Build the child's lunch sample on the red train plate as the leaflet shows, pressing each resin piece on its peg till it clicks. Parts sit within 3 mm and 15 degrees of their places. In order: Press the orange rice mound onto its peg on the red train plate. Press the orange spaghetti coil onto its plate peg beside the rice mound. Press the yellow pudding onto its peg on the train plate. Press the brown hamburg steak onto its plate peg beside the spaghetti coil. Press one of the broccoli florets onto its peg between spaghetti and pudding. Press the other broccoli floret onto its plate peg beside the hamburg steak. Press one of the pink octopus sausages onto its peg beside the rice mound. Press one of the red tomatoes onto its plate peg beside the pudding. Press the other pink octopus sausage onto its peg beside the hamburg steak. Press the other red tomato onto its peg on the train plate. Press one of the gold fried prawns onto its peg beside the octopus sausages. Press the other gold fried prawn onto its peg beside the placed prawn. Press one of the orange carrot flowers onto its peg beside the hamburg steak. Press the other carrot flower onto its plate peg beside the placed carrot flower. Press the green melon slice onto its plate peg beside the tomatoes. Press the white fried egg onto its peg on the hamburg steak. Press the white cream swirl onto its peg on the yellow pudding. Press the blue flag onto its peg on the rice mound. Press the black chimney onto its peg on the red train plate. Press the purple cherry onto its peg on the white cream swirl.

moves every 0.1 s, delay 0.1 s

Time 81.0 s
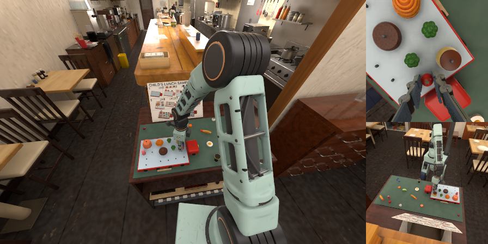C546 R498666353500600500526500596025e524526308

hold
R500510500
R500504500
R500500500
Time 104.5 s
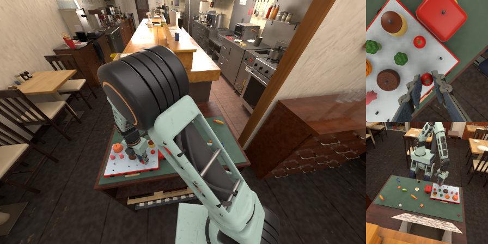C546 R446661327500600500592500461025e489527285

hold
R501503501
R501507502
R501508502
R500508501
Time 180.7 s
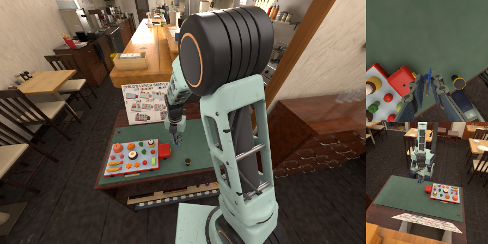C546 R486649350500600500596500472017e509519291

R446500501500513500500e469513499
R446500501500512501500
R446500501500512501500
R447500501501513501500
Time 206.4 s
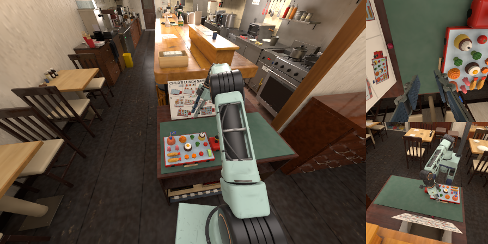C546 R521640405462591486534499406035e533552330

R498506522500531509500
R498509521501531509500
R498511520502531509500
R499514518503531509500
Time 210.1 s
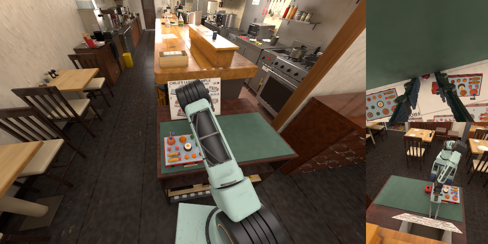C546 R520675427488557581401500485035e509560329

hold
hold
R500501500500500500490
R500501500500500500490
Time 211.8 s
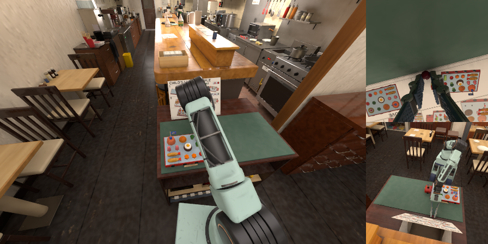C546 R521671426488557581401500485017e509557328

R500489499497496500500
R499491498494493499500
R497493497491491499500
R496493496490490498500
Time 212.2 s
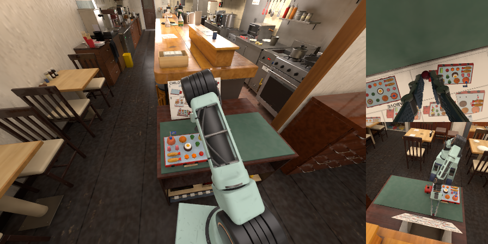C546 R520666425484561578402500480017e514550326

R496494494490489497500
R495494494490489497500
R495495494491490497500e535491498
R496496494492490497500e522495499
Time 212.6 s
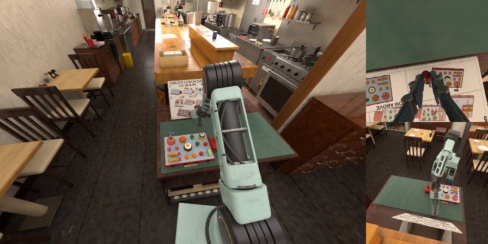C546 R518663423476573565406500465017e529543324

R495497494492489496500e503498499
R495498492491488495500e486501500
R492500488488485493500
R489500485484481490500
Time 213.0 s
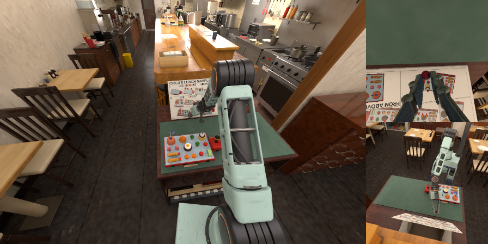C546 R516662421471581551413500451017e531542324

R489501483482479486500
R489502482483478484500
R489502482485477482500
R489503482486477481500
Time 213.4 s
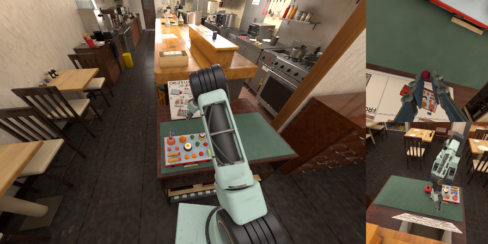C546 R512662414477595521432500427017e517549325

R489505483488477481500
R489508484490477481500
R491510487492478481500
R493512491494480482500
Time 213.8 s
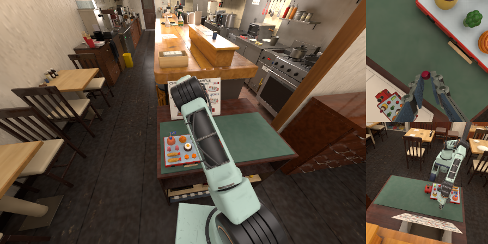C546 R507664406502600500461500408017e504558326

R496511495496485486500
R498509497498490490500
R500505499499494495500
hold
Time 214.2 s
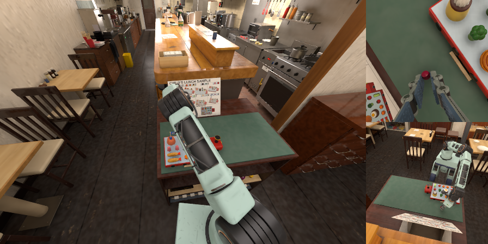C546 R505668404524597496484500401017e495567325

R500500500500500500500
hold
hold
R500502500
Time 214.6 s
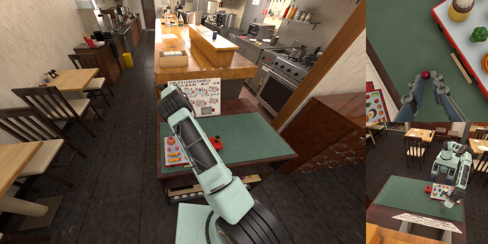C546 R505669404526597497486500401017e494567325

R501506500
R501508500
R500508500
R500506500
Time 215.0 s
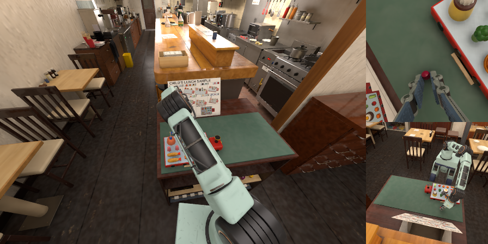C546 R505671404526597496486500401017e494568326

R500504500500500500519
R500503500
hold
hold
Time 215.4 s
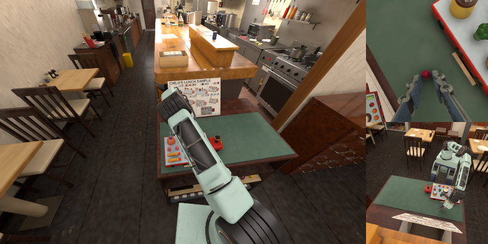C546 R505672404526597496486500401032e494570326

hold
R500498499
R500492499
R500486500
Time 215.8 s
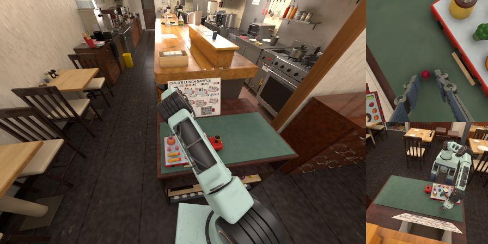C546 R505672403526597496486500401036e494569326

R500484500
R500487500
R500491500
R500494500
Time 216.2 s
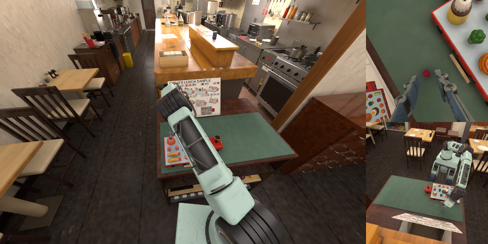C546 R505666403526597496486500401036e494566325

hold
hold
R500501500500500501500
R501500500501499504500
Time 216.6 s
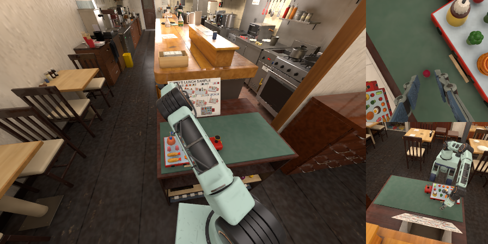C546 R505665403525597496486500401036e495565325

R502499500501498509500
R503499499501498512500
R503500499501498514500
R503500499501497515500
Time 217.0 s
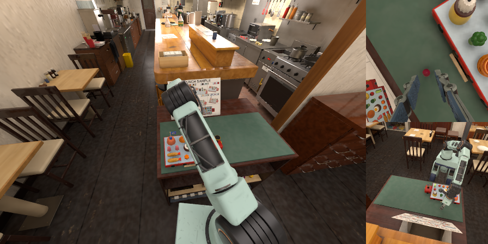C546 R506665403512599498488500401036e499560325

R504499500502496516500
R504499500502497518500
R504500499501497519500
R504501499501496519500
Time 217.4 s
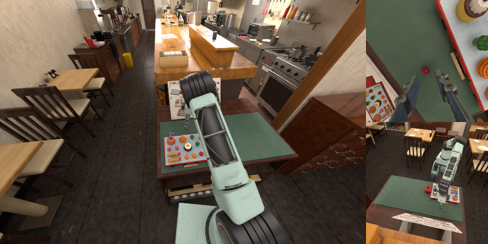C546 R508665403487599501493500400036e512552326

R503501500501496519500
R503501500500496520500
R504501500499496520500
R504501501500497519500
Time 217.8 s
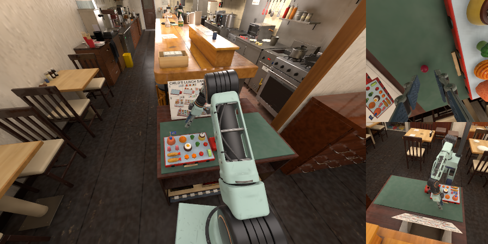C546 R509665403459591500500500400036e529552330

R503502500500497519500
R503502500499497518500
R503503501499497517500
R502502501499497516500
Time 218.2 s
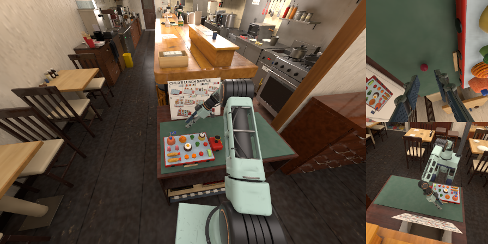C546 R511666403436577497505500400036e544560334

R502502500499497515500
R502502500499498513500
R502502500499498511500
R501501500500499507500
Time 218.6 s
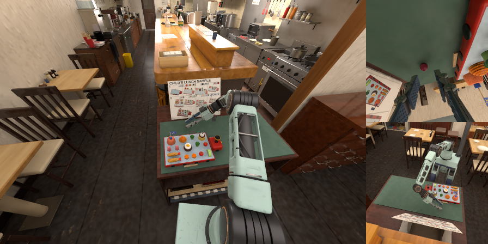C546 R512666403422562493509500400036e554572336

hold
hold
hold
R500505501
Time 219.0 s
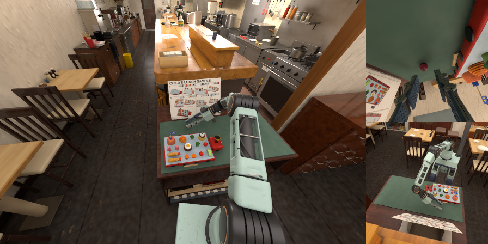C546 R512667403419559493509500400036e557576337

R499510501
R498512500
R498511500
R499509501
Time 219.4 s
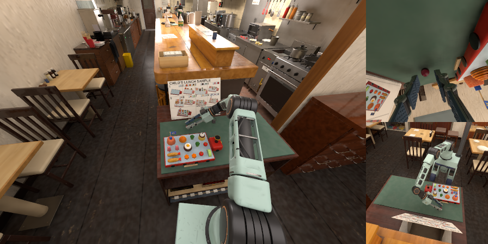C546 R511670404419559492509500400036e556579337

R500507501500500500464
R500504500
hold
hold
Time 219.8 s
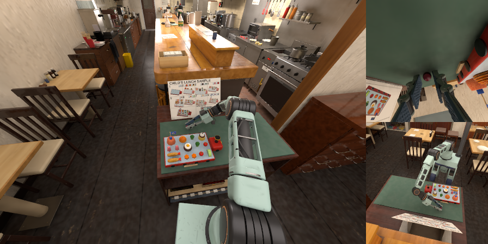C546 R511673404419559493509500400021e556581338

hold
hold
R500500499
R500498499
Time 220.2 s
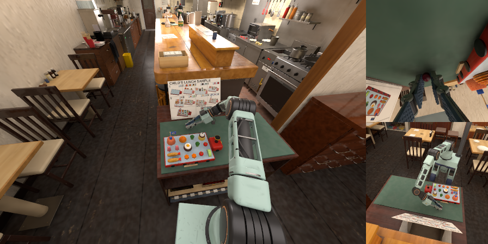C546 R511673404419559493509500400017e556581338

R500495500
R500492501
R500490500
R500488499500498497500e492488499
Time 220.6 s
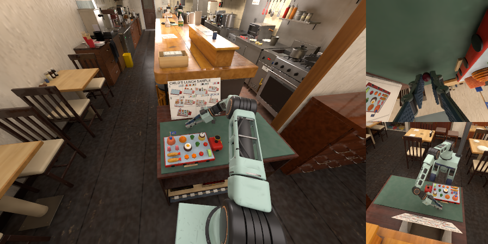C546 R511670404419559492509500400017e556580338

R501483499501496493500e486480498
R502473497502493486500
R505463494503490480500
R508461488504489478500
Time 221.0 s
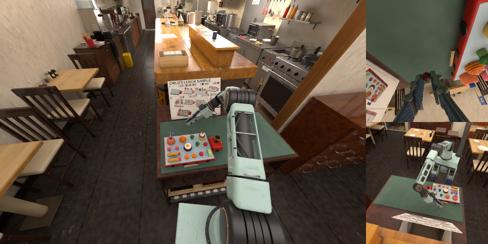C546 R512661403430570489517501401017e551570336

R512465481505488478500
R518474473506488478500
R521483467506488478500
R524492463508488477500
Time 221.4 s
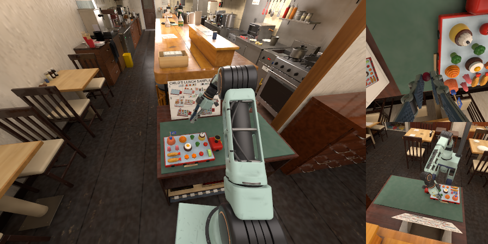C546 R518648393458590487533501406017e538547327

R526499461509487477500
R524504463509488479500
R520507469508489482500
R513509479506493488500
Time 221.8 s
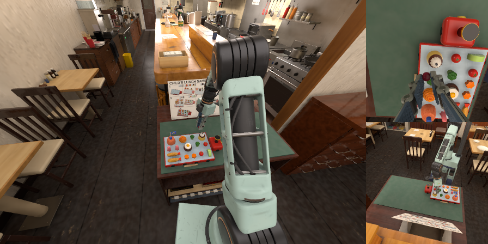C546 R528647378490599496549501413017e528528311

R507509489503496493500
R503506496501498496500
hold
R500500500
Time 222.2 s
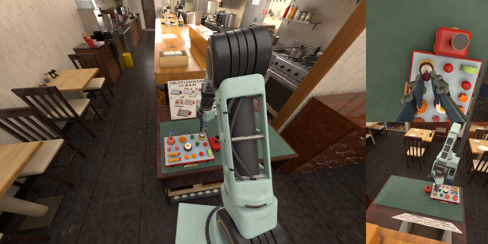C546 R531650373500600500554500416017e524525305

hold
R500501501
R501504501
R502507501
R501508500
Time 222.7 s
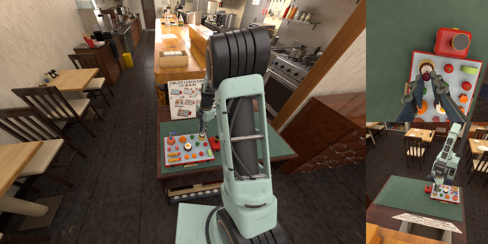C546 R531651373500600500554500416017e524525306

R500508500
R500508500
R500509500
R500510500
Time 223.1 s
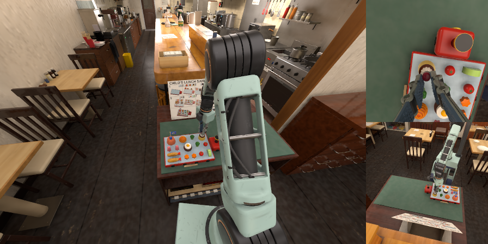C546 R532654373500600500554500416017e524527308

R500512500
R500513500
R500514500
R500509500
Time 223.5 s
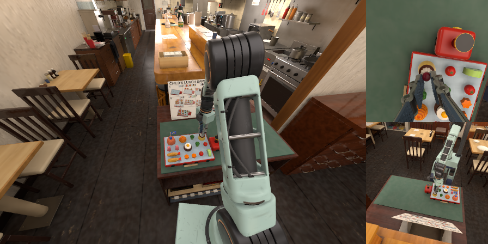C546 R532655374500600501554501416017e524527309

R500504500
R500500500
R500497500
hold
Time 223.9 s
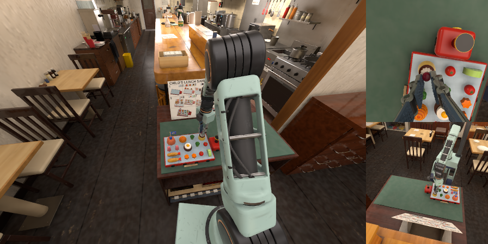C546 R532655373500600501554501416017e524526308

hold
R500496500499500500510
R500496500499500500509
hold
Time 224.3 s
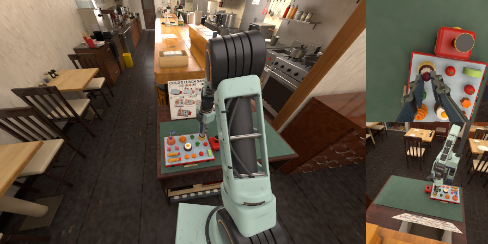C546 R532655373500600500554500416019e524526307

R500501500
R500497500
R500489500
R502477500500500500540
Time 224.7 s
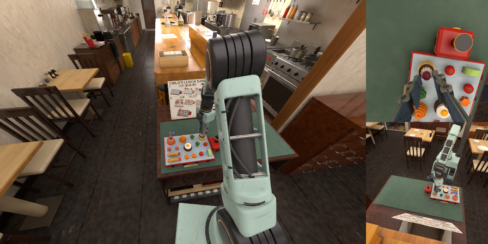C546 R532653373500600500554500416026e524526307

R504464499500500500540
R510459498500500500540
R518460498500500500540
R528467497500500500540
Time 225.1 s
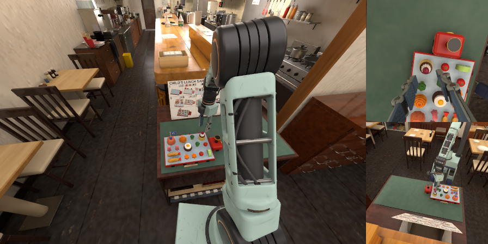C546 R534639373500600500554500416050e526521300

R536476496
R543485494
R549492493
R551497493
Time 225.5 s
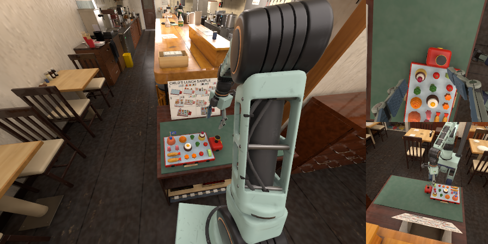C546 R549628371500600501554501416090e532517295

R552500493
R550503494
R545506494
R533508496
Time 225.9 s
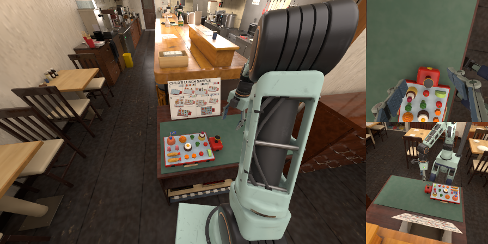C546 R571628368500600500554500416090e540518297

R521509497
R509506499
R503503500
hold
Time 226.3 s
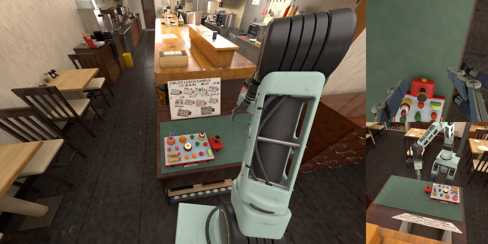C546 R581631367500600500554500416090e544519299

R500500500
hold
hold
hold
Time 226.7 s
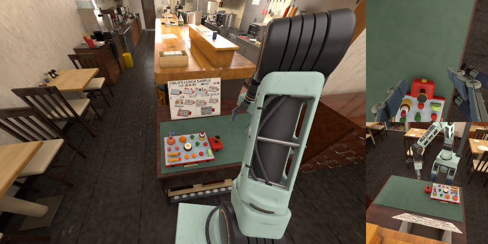C546 R582631367500600500554500416090e544519299

hold
hold
hold
hold
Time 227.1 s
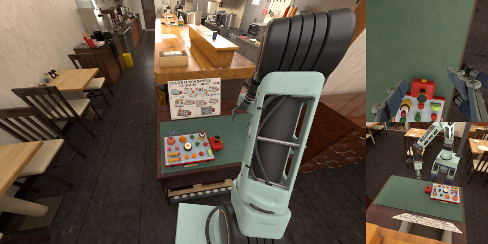C546 R582631367500600500554500416090e544519299

hold
hold
hold
hold
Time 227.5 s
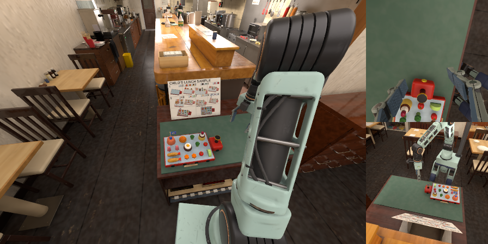C546 R582631367500600500554500416090e544519299

done
